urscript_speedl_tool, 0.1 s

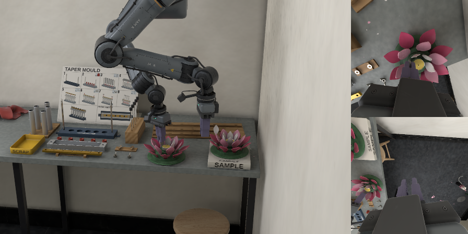R 114 656 1572, 0 100 0, 12 0 -99, 15. L -54 816 1878, 9 99 5, 74 -3 -67, 4. Base. Camera 898, 0 36 93, 100 -1 0

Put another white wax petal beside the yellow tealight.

speedl(in_tool([0.000, 0.000, 0.000, 0.00, 0.00, 0.00]), a=5) # right
rq_move(214) # right
speedl(in_tool([0.000, 0.000, 0.000, 0.00, 0.00, 0.00]), a=5) # left
rq_move(255) # left
set_base([0.000, 0.000, 0.00])
